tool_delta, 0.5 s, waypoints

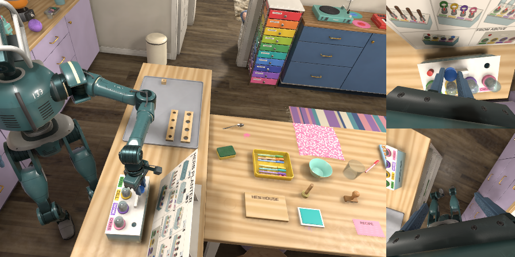R -593 706 450, 0 100 0, -84 0 -54, 110. L -141 937 547, 8 100 -3, -35 0 -94, 28. Base. Camera 1084, 5 72 69, 100 -7 0

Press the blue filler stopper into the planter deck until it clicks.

R500500500500500500500 L520600526497500519492 B500500500
